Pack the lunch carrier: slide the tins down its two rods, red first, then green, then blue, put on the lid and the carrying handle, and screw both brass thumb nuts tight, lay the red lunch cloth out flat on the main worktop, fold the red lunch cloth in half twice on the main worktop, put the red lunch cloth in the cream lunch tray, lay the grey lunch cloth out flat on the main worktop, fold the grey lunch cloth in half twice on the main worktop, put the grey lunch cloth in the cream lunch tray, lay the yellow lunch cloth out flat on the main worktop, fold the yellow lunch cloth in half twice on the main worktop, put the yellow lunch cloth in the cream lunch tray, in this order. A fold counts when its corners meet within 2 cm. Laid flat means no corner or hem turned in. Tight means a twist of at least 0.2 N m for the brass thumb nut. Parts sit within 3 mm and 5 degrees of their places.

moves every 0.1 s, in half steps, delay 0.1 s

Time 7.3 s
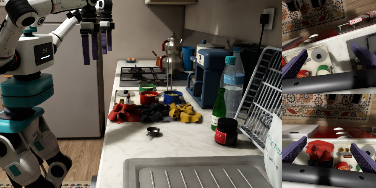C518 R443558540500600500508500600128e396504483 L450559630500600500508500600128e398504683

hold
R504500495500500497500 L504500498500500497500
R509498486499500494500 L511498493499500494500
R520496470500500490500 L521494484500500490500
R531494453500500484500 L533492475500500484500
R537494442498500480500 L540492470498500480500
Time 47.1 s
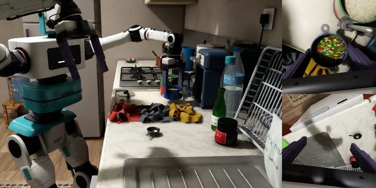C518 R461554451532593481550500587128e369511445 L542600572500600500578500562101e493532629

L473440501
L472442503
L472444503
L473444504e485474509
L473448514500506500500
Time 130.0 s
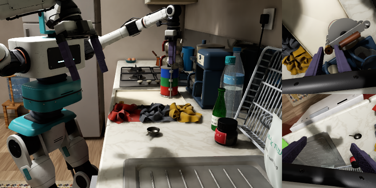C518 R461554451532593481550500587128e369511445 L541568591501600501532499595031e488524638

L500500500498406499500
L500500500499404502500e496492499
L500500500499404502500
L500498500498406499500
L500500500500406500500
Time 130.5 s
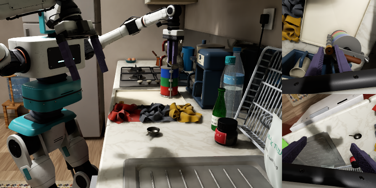C518 R461554451532593481550500587128e369511445 L541568591500600500445500584031e487522638

L500500500500412500500e496492499
L500502500500446500500
hold
L500500500500498500500
hold
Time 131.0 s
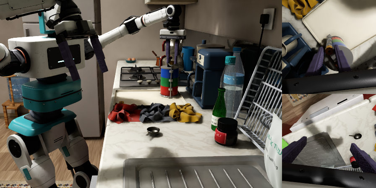C518 R460554451532593481550500587128e369511445 L541568591500600500408500538031e487521638

hold
L500500500500488500500
L500500500500476500500
L500500500500470500500
L500500500500470500500
L500500500498470499500
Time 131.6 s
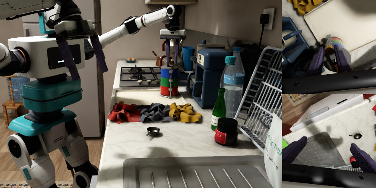C518 R461554451532593481550500587128e369511445 L541568591500600501403500524031e487521638

L500500500498470499500
L499500502500472500500
L498500499499474502500e497492497
L498500499499484502500
L500500500500494500500
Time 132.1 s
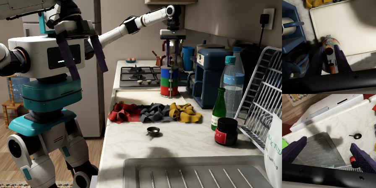C518 R461554451532593481550500587128e369511445 L541568591500600500400500497031e486520639

hold
L500500500
L500500500500500500494
hold
hold
hold
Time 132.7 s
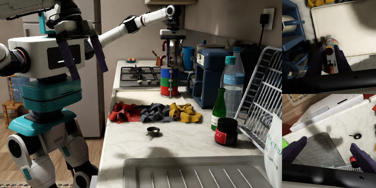C518 R461554451532593481550500587128e369511445 L541568591500600500400500494030e486520638

L500500500500500500494
hold
hold
hold
L500500500500536500494
L500500500500570500500
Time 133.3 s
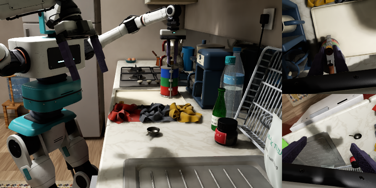C518 R461554451532593481550500587128e369511445 L541568591500600500400500494023e486520639

L500500500500582500500
L500500500500578500500
L500500500500558500500e500500500
L500500500500538500500
L500500500500530500500
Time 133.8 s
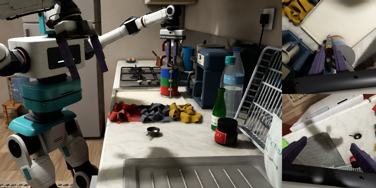C518 R461554451532593481550500587128e369511445 L541568591500600500417500556023e487522639

L500500500500528500500
L500500500500526500500
L500500500500530500500
L500500500500550500500
L500500500500568500500e500500500
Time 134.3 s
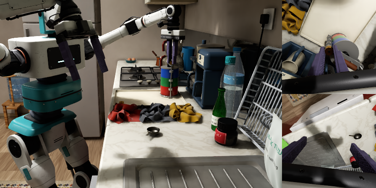C518 R461554451532593481550500587128e369511445 L541568591500600500436500577023e487523639

L500500500500558500500
L501500498500538500500
L501500498500528500500
L500500500500526500500
L500500500500528500500
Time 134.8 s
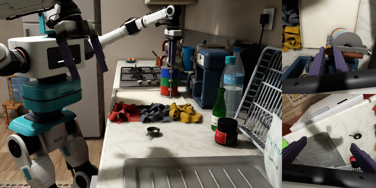C518 R461554451532593481550500587128e369511445 L541568591500600500477500597023e488523639

L501500498500532500500
L501500498500550500500
L501500498500566500500e497498500
L501500498500558500500
L501500498500538500500
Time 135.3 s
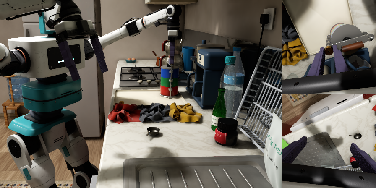C518 R461554451532593481550500587128e369511445 L541569591500600500519500598023e488524639

L501500498500528500500
L501500498498528499500
L501500498498528499500
L501500498500526500500
L501500498500526500500
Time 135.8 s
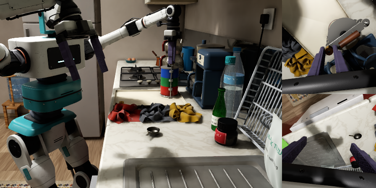C518 R461554451532593481550500587128e369511445 L541569591500600500548500588023e488524639

L501500498500526500500
L501500498500528500500
L501500498500528500500
L501500498500526500500
L501500498500530500500
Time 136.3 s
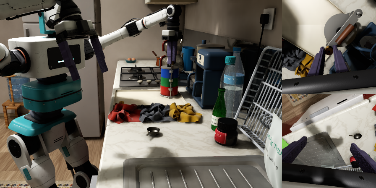C518 R461554451532593481550500587128e369511445 L541569591500600500569500572023e488525639

L501500498498550499500e499496502
L500500500500498500500
hold
hold
hold
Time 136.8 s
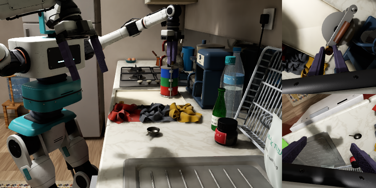C518 R461554451532593481550500587128e369511445 L541569591500600500577500564023e488525639

hold
L500500500500526500500
L500500500500550500500
L500500500500560500500
L500500500500560500500
L500500500500560500500
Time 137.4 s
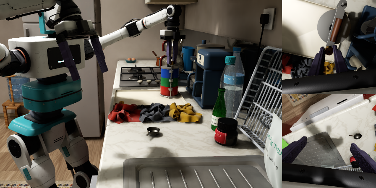C518 R461554451532593481550500587128e369511445 L541569591500600500592500538023e489526639

L500500500500560500500
L500500500500560500500
L500500500500558500500
L500500500500558500500e500500500
L500500500500560500500
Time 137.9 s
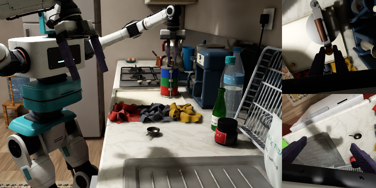C518 R461554451532593481550500587128e369511445 L541569591500600500598500483023e489527639

L498500499500560500500
L498500499500560500500
L500500500500560500500e501498498
L500500500499560502500
L500500500500560500500
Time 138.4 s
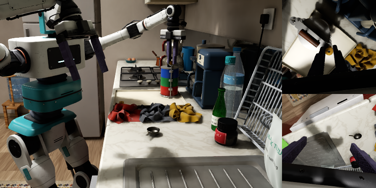C518 R461554451532593481550500587128e369511445 L541569591500600500573500432023e489528639

L500500500500560500500
L500500500500560500500
L500500500500560500500e500500500
L500500500500560500500
L500500500500558500500
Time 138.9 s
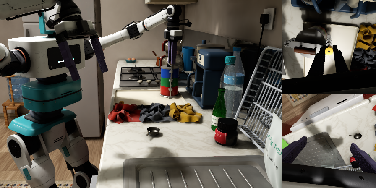C518 R461554451532593481550500587128e369511445 L541569591500600500525500403023e490528638

L500500500500558500500
L499500502500556500500e500498500
L499500502500536500500
hold
hold
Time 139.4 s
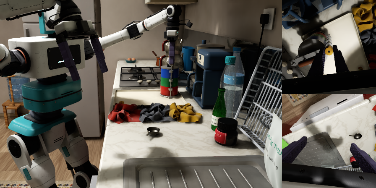C518 R461554451532593481550500587128e369511445 L541569591500600500476500403023e490529639

L500500500500500500510
L500500500500500500508
hold
hold
hold
hold
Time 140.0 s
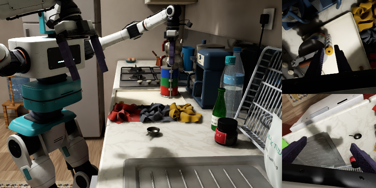C518 R461554451532593481550500587128e369511445 L541569591500600500476500403031e490529638

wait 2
L500500500500460500500
L500500500500420500500
L500500500500406500500e498492499
L500500500500406500500
L500500500500406500500
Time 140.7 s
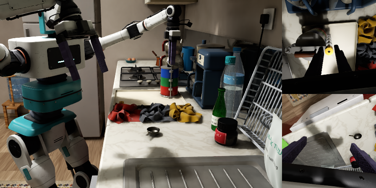C518 R461554451532593481550500587128e369511445 L541569591500600500523500403031e490528638

L500500500500406500500
L500500500500406500500e497492500
L500500500500406500500
L500500500500406500500
L500500500500404500500
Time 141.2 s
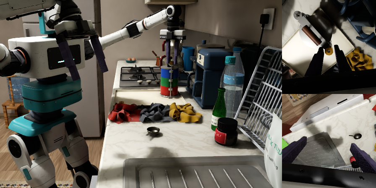C518 R461554451532593481550500587128e369511445 L541569591500600500590500457031e489527639

L500500500500404500500e497492500
L500500500500406500500
L500500500500406500500
L500500500500406500500
L500500500500406500500e497492500
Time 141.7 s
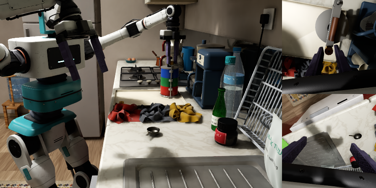C518 R461554451532593481550500587128e369511445 L541569591500600500590500544031e489526639

L499500502500406500500
L498500499500406500500
L500500500500406500500e498496499
L500500500500406500500
L500500500500406500500e496492499
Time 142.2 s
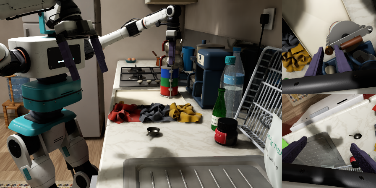C518 R461554451532593481550500587128e369511445 L541569591500600501522499598031e488525639

L500500500500406500500
L500498500500406500500
L500500500500406500500
L500500500500406500500e494488501
L500500500500406500500
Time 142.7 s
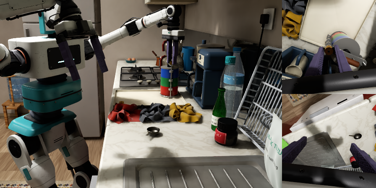C518 R461554451532593481550500587128e369511445 L541569591500600501437499578031e488524638

L500498500498406499500
L500500500500406500500
L500500500500412500500
L500502500500446500500
L500500500500482500500
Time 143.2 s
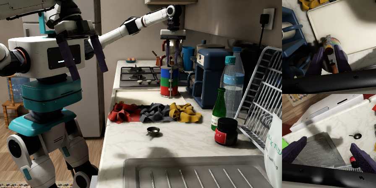C518 R461554451532593481550500587128e369511445 L541569591499600500400499501031e487522638

L500500500
L500500500500500500500
hold
L500500500500500500492
hold
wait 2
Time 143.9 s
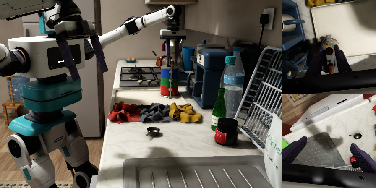C518 R461554451532593481550500587128e369511445 L541569591499600500400499493031e487522638

L500500500500500500492
hold
hold
hold
L500500500500524500500e497494500
L500500500500548500500
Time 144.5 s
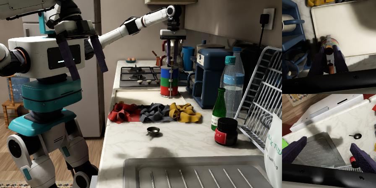C518 R461554451532593481550500587128e369511445 L541569591499600500400499495023e487522638

L500500500500554500500
L500500500500554500500
L500500500500554500500
L500500500500554500500
L500500500500554500500
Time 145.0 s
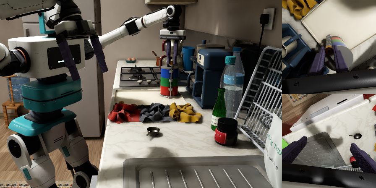C518 R461554451532593481550500587128e369511445 L541569591500600500411499545023e487523638

L500500500500556500500e497496500
L500500500500556500500
L500500500500554500500
L500500500499554502500
L500500500499554502500
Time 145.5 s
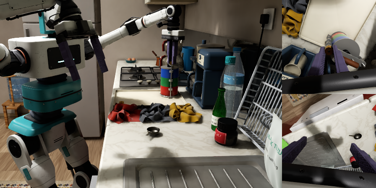C518 R461554451532593481550500587128e369511445 L541569591500600501445499584023e488523638

L500500500500554500500
L500500500500554500500
L500500500500556500500
L500500500500556500500e499498502
L500500500500554500500
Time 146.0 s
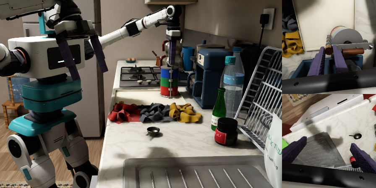C518 R461554451532593481550500587128e369511445 L541569591500600500495500600023e488525638

L500500500500554500500
L500500500500554500500
L500500500500554500500
L500500500500554500500
L500500500500556500500e500500500
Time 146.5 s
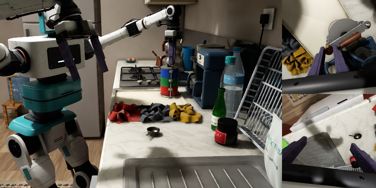C518 R461554451532593481550500587128e369511445 L541569591500600501545500589023e489525639

L500500500499556502500
L500500500499554502500
L500500500500554500500
L500500500500554500500
L500500500500554500500e497496500
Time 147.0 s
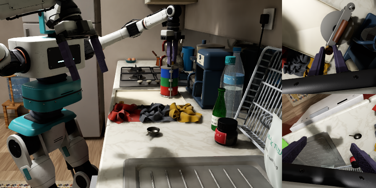C518 R461554451532593481550500587128e369511445 L541569591500600500584500555023e489526638

L499500502500552500500
L500500500500540500500
L500500500500526500500
L500500500500518500500
L500500500500518500500
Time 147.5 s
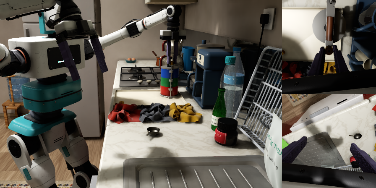C518 R461554451532593481550500587128e369511445 L541569591500600500598500520023e489526638

L500500500500518500500
L500500500500520500500
L500500500500534500500
L500500500500548500500
L500500500500554500500
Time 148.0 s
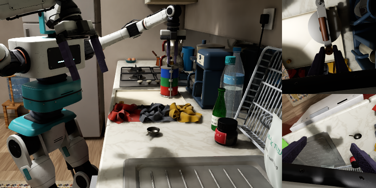C518 R461554451532593481550500587128e369511445 L541569591500600500600500495023e489527638

L500500500500554500500
L500500500499554502500e500498500
L500500500499554502500
L500500500500554500500
L500500500500554500500
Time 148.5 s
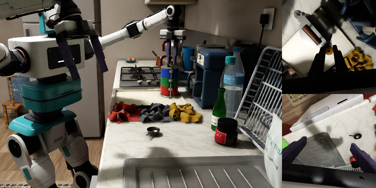C518 R461554451532593481550500587128e369511445 L541569591500600500584500446023e489527639

L500500500500554500500
L500500500500556500500e498496499
L500500500500556500500
L500500500500554500500
L500500500500554500500
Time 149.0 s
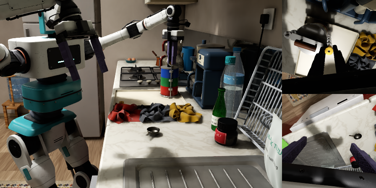C518 R461554451532593481550500587128e369511445 L541569591500600500545500411023e489528638

L500500500500554500500
L500500500500554500500
L500500500500552500500
L500500500500540500500
L500500500500526500500
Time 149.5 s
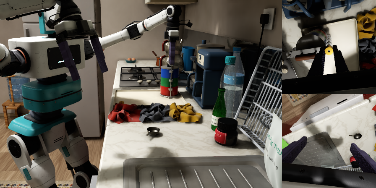C518 R461554451532593481550500587128e369511445 L541569591500600500497500400023e490529638

L500500500500518500500e497492500
L500500500500518500500
L500500500500518500500
L500500500500516500500
L500500500500510500500
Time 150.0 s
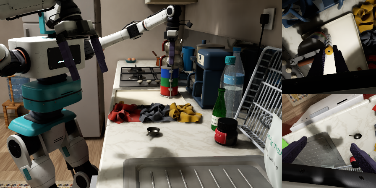C518 R461554451532593481550500587128e369511445 L541569591500600500479500402023e490528638

hold
hold
L500500500500500500510
L500500500500500500508
hold
hold
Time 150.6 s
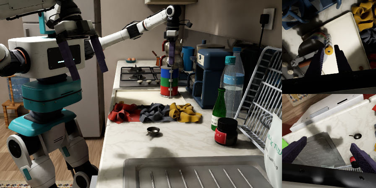C518 R461554451532593481550500587128e369511445 L541569591500600500476500403033e490529638

hold
hold
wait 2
L500500500500460500500
L500500500500420500500
L500500500500404500500
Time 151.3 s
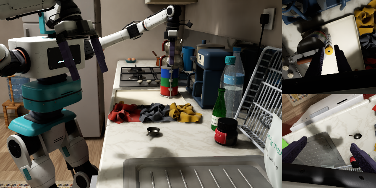C518 R461554451532593481550500587128e369511445 L541569591500600500497500400031e490529638

L500500500500404500500e497492500
L500500500500404500500
L500500500500404500500
L500500500500404500500
L502500501500404500500e497492500
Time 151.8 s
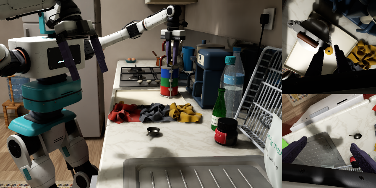C518 R461554451532593481550500587128e369511445 L541569591500600500577500436031e489528639

L500500500500404500500
L498498499500402500500
L500500500502402501500
L502502501502404501500e497490497
L500502500500404500500
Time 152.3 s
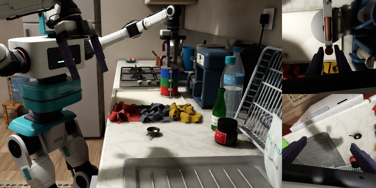C518 R461554451532593481550500587128e369511445 L541569591499600500597501523031e489527638

L498498499500404500500
L500500500500404500500
L500500500500404500500
L500500500500404500500e496492502
L500500500500404500500
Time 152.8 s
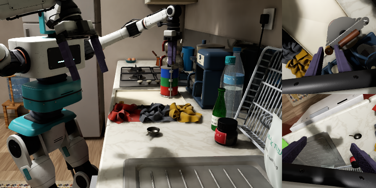C518 R461554451532593481550500587128e369511445 L541569591500600500541500591031e489526639

L500500500500404500500
L500500500500404500500e497492500
L500500500500404500500
L500498500500404500500
L500500500500404500500
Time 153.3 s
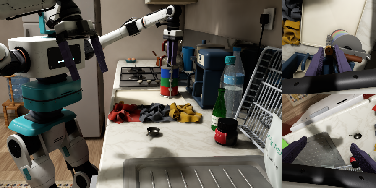C518 R461554451532593481550500587128e369511445 L541569591500600500453500588031e488524639

L500500500500410500500e496492499
L500500500500444500500
hold
hold
hold
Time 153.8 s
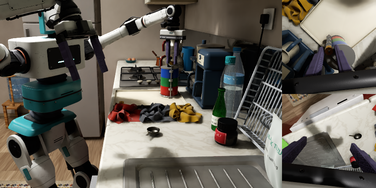C518 R461554451532593481550500587128e369511445 L541569591500600500415500553031e487523639

L500500500500500500469
hold
hold
hold
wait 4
L500500500500516500500
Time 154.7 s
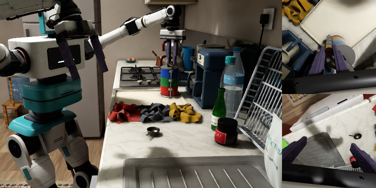C518 R461554451532593481550500587128e369511445 L541569591500600500415500553023e487523639

L500500500500530500500
L500500500500536500500
L500500500500536500500
L500500500500536500500
L500500500500536500500
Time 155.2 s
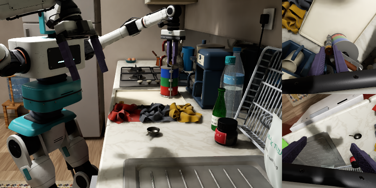C518 R461554451532593481550500587128e369511445 L541569591500600500433500575023e488524639

L500500500500536500500
L500500500500536500500e499496502
L500500500500536500500
L500500500500536500500
L500500500500534500500
